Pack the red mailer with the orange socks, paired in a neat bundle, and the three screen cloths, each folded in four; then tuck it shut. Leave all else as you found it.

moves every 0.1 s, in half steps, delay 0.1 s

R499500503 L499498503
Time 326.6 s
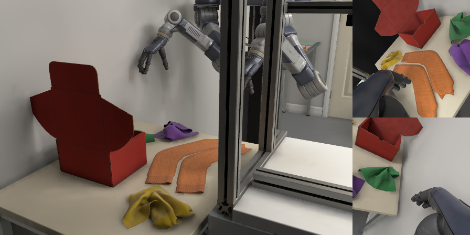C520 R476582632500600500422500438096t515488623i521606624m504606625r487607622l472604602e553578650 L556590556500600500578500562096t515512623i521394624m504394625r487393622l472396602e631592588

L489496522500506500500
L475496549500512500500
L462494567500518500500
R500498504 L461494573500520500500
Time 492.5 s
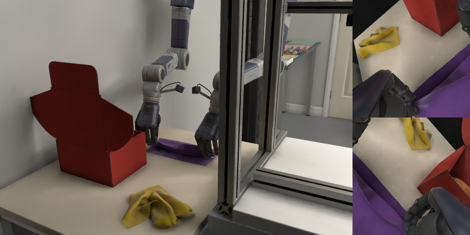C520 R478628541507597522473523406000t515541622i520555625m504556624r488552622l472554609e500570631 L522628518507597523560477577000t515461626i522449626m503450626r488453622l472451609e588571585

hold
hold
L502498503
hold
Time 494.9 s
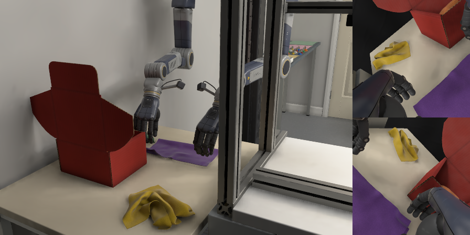C520 R477622540501600501473501404039t515520624i521574626m504574625r487575622l472577609e505572639 L521622515494600506562499578039t515480624i521426625m504426625r487425622l472423609e594572589

R510472522500478500500 L518462529496522497500
R510472522500476500500 L521460534495524496500
R509472525500476500500 L521460537495526496500
R510470526500476500500 L522460538498526497500
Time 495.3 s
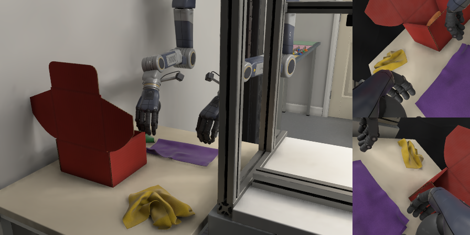C520 R478616545500600500488500401040t515519624i521574626m504574625r487575622l472577609e507572642 L525613521496600503574501567040t515480624i521426625m504425625r487425622l472423609e600572592

R510470526500476500500 L523460537498526497500
R512472525500476500500 L523460537495526496500
R509478520500482500500 L518470529496520497500
R504488511500490500500 L509486516
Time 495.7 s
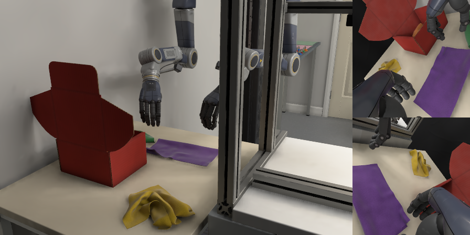C520 R480610550500600500506500400040t515519624i521574626m504574625r487575622l472577609e509572644 L530605529499600500586501552040t515480624i521426625m504425625r487425622l472423609e605572595

L502496503
hold
hold
R510506494500488500500i500501500 L511498508500504500500
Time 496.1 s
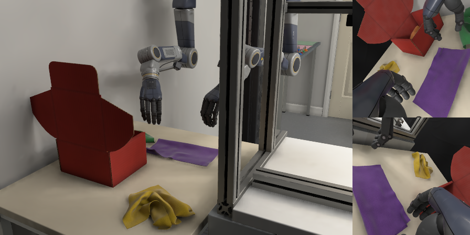C520 R480609551500600500509500400040t515519624i521574626m504574625r487575622l472577609e509572644 L531604530499600500587501550040t515480624i521426625m504425625r487425622l472423609e606571596

R521514488499476498500t500499500m500501500r500501500l500501500 L520496514498508501500
R524516486499470498500 L523496517499508503500
R523516487500470500500i500501500 L523496517499508503500
R523516487500470500500 L525496516499508503500
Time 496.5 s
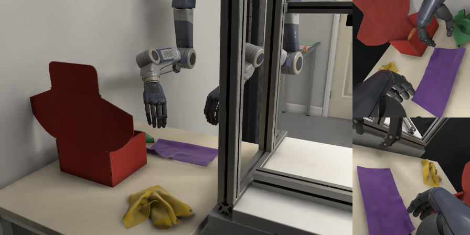C520 R484612548501600500526499404041t515519624i521575626m504575626r487576622l472577609e507572642 L534603533498600500589502545040t515480624i521426625m504425625r487425622l472423609e609571598

R523516487499470498500 L525496516499508503500
R523516487497470499500 L523498517499508503500
R523514487498470501500t501499500i500501500m500501500r500501500l500501500 L523498517499508503500
R523516487500470500500 L523496517499508503500e526492510
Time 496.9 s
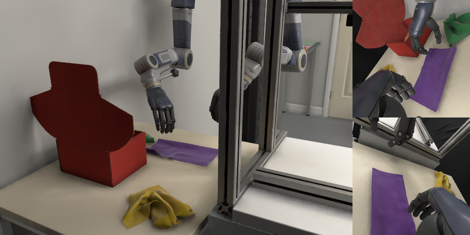C520 R489616545501600499548499412042t515519624i521575626m504575626r487576622l472578609e503571638 L539603536496600499592504540040t515480624i521426625m504425625r487425622l472423609e614570601

R523516485499470498500r500501500l500501500 L523496517499510503500
R524516486499470498500t500499500r500501500l500501500 L523496517499510503500
R523514487497470499500t500499500i500501500m500501500l500501500 L523496517499508503500
R521514488497470499500 L523496517499508503500
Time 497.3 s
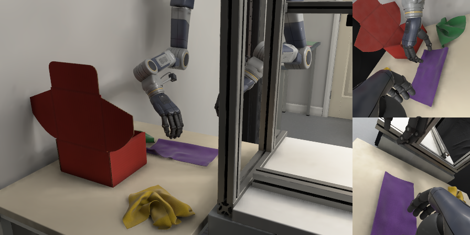C520 R494619542502600499567498425044t515518624i521576626m504576626r487577622l472579609e499570632 L544602539494600498594506533040t515480624i521426625m504425625r487425622l472423609e620568604

R523516487500470500500t500499500r500501500l500501500 L523498517499508503500
R523518487500470500500 L522498515499508503500
R519520489497470499500 L519496513499508503500
R516524491497478499500 L513498511
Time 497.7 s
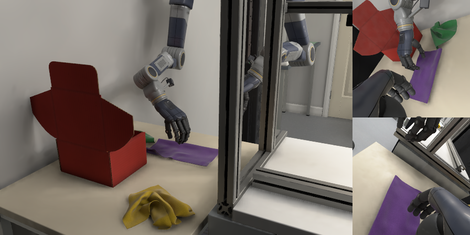C520 R499623538502600499582498443045t515517624i521577626m504577626r487578622l472580609e495568625 L549602542492600498596509527040t515480624i521426625m504425625r487425622l472423609e624565607

R514528492500488500500 L507500508500502500500
R513530495500492500500 L503500505
R510530497500492500500
R504520500
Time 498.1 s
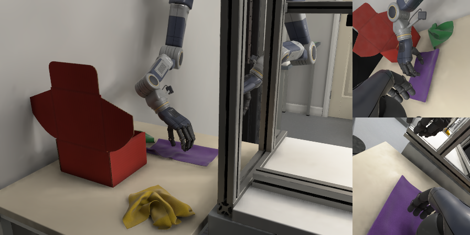C520 R502630537503600499587497451045t515517624i521577626m504577626r487578622l472580609e493567620 L550602543491600498596509526040t515480624i521426625m504425625r487425622l472423609e626564609

hold
hold
R501498502
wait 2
R501498502
L500498504
hold
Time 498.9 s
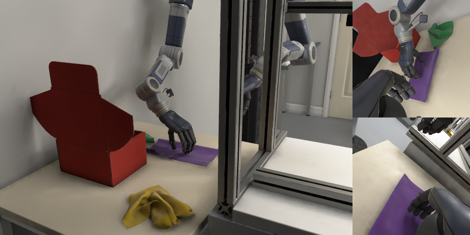C520 R502631536503600499588497452045t515517624i521577626m504577626r487578622l472580609e493566619 L550602543491600498596509526040t515480624i521426625m504425625r487425622l472423609e626565609

hold
L501500502
hold
R501500502
R501504502
R501508502
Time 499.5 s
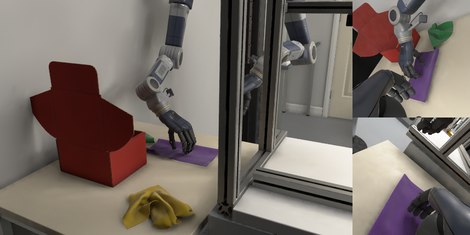C520 R502631536502600499588497452045t515517624i521577626m504577626r487578622l472580609e493566619 L550602543491600498596509526040t515480624i521426625m504425625r487425622l472423609e626564609

R501510502
R499508503
hold
hold
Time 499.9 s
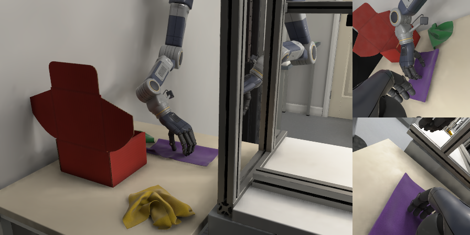C520 R502633536502600499588497452045t515517624i521577626m504577626r487578622l472580609e493566618 L550602544491600498596509526040t515480624i521426625m504425625r487425622l472423609e626564609

hold
Rt500503500i500498500m500499500r500493500l500493500
Rt500507499i500496499m500497499
Rt500512498i500494499m500496499
R502502503499498498500t500511498i500494499m500496499r500498500
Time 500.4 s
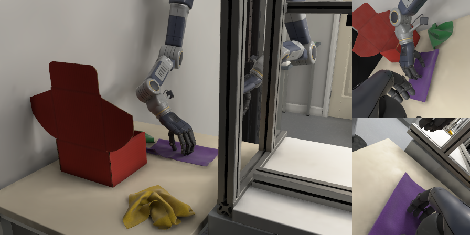C520 R502633536502600499588498452039t515520624i521574625m504575625r487572622l472574609e493566618 L550602543491600498596509526040t515480624i521426625m504425625r487425622l472423609e626564609

Rt500509499i500495500m500497500r500498500l500498500
Ri500496500m500497500r500497500l500497500
Rt500504500i500497500m500497500r500497500l500496500
Rt500504500i500496500m500496500r500496500l500496500
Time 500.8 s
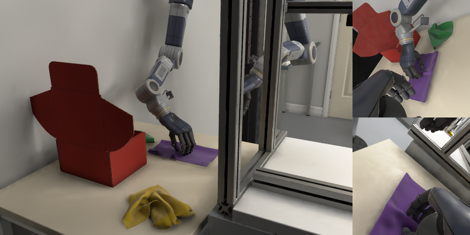C520 R503633536503600499588497453024t515531622i521568625m504571625r487569622l472571609e493566618 L550602543491600498596509526040t515480624i521426625m504425625r487425622l472423609e626564609

R499500503499500498500t500504500m500496500r500496500l500497500
Rt500504499i500496499m500496499r500496500l500497500
Rt500504499i500496499m500496499r500496500l500496500
R501500502499500498500m500497500
